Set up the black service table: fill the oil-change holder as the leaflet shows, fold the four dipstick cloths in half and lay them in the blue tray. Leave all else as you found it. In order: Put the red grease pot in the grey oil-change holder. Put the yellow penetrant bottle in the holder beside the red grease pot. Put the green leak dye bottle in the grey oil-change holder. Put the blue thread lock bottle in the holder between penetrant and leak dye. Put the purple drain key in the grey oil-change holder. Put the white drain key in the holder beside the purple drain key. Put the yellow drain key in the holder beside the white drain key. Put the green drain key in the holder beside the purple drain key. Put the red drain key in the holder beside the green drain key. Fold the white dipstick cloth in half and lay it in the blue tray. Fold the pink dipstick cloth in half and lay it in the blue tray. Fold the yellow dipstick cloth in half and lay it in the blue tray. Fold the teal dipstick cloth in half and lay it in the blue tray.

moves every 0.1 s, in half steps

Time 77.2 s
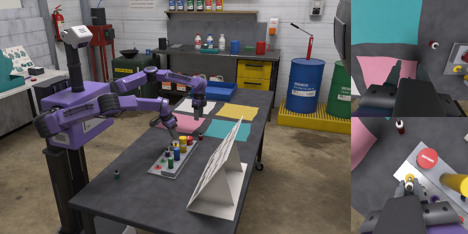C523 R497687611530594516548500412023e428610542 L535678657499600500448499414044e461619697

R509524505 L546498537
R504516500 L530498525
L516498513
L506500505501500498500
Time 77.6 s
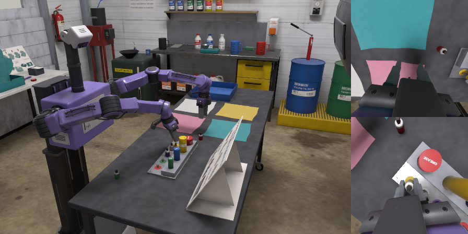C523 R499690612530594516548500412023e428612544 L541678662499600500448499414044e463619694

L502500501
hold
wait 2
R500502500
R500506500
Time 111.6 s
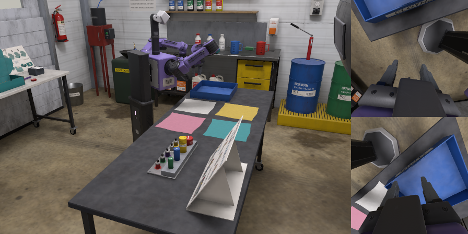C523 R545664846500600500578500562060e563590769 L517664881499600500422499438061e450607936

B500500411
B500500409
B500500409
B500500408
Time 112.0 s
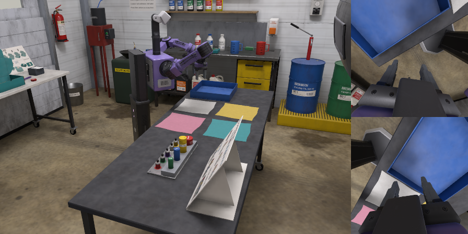C523 R550664824500600500590500544060e549590742 L531664865499600501410499456061e481607932

B500500409
B500500409
B500500411
B500500413
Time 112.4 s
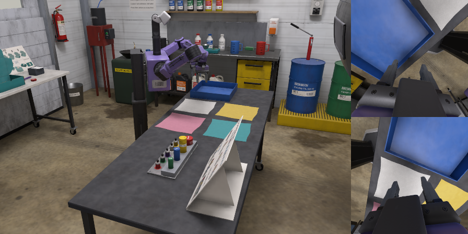C523 R550664799500600500598500519060e529590720 L542664843499600501402499481061e511607921

B500500417
B500500420
B500500424
B500500428
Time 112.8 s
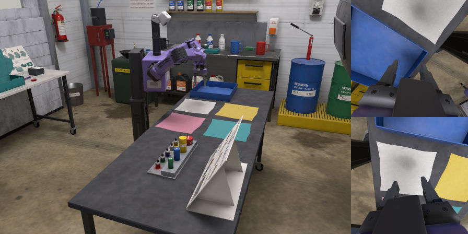C523 R544664774500600500600500494060e506590705 L547664819500600501400499506061e534607904

B500500433
B500500438
B500500444
B500500450
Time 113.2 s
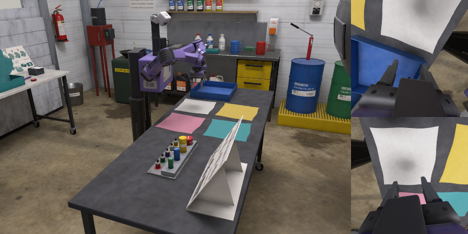C523 R538664761500600500598500479060e487590697 L547664805500600501402500521061e550607888

R501500503 B500500456
B500500462
B500500470
L499500502 B500500477
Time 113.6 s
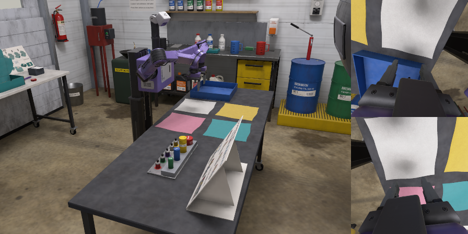C523 R531665751500600500595500468060e474590694 L546664793500600501405500532061e558607877

B500500484
R501500503 L501500503 B500500491
hold
hold
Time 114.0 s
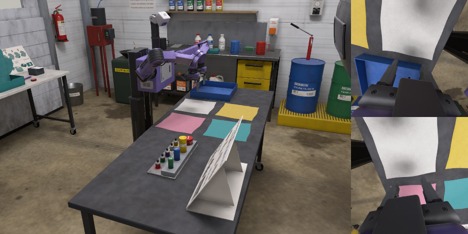C523 R530665749500600500594500465060e471590693 L545664791500600501406500535061e560607874

hold
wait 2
R498512499 L500512500
R499526497 L499526497
R498556495 L500556496
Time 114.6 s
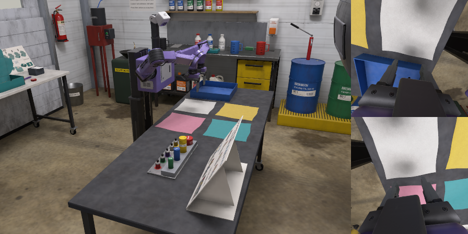C523 R530666749500600500594500465060e471590693 L546666792500600501406500534061e560607874

R499580493500502500500 L500580491498502499500e514544489
R498598490 L501598489e517558484
R498604490 L501604489
R500600491e530546491 L501600489
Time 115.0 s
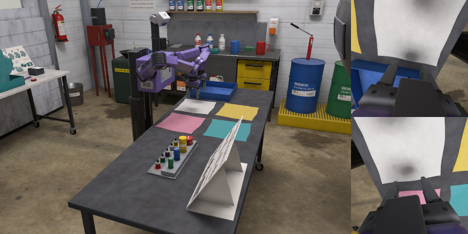C523 R530678748500600500594500465060e475596692 L546678790500600501406500535061e562615871

R497594492e529544492 L502594492
R497582494e526542493 L501584494498502499500
R498572495500502500500e522534496 L500572496
R499558497 L499558497
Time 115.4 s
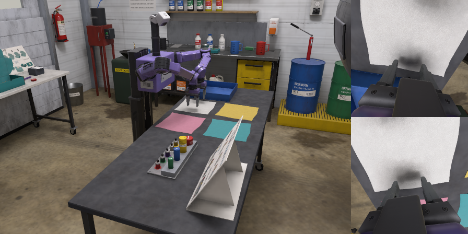C523 R530694747500600500594500465060e479602691 L546694789500600500407500536061e564623869

R500546500 L498544499
R500530500 L500530500
R500518500 L500520500
hold
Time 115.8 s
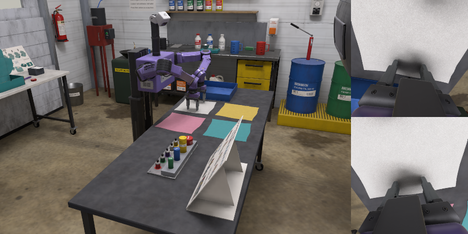C523 R530700747500600500593500464060e482605691 L546700789500600500407500536061e564626868

R500504500
hold
hold
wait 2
R500502500 L500502500
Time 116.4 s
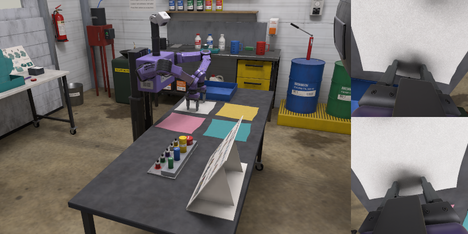C523 R530701747500600500593500464060e482605691 L546701789500600500407500536061e564626868

R500504500 L500504500
R500506500 L500506500
R500506500 L500506500
R500506500 L500506500500500500497
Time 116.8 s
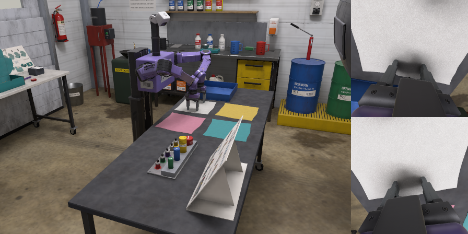C523 R530702747500600500593500464060e482605691 L546702789500600500407500536061e564627868

R500506500500500500490 L500508500500500500490
R500506500500500500490 L500506500500500500494
R500506500500500500497 L502506501500500500504
R500506500500500500503
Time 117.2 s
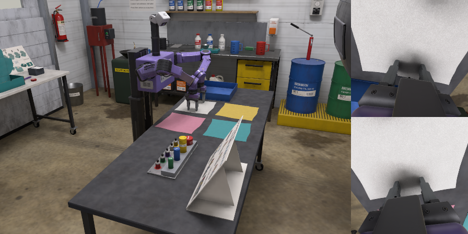C523 R530702747500600500593500464052e482605691 L546702789500600500407500536055e564627868

R500506500500500500496 L500504500500500500492
hold
R500504500
hold
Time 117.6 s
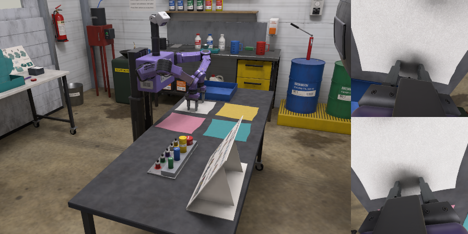C523 R529702747500600500593500464049e482605691 L546702789500600500407500536048e564627868

R501504498500500500493 L502506501500500500496
hold
R500506500500500500494 L502506501500500500493
hold
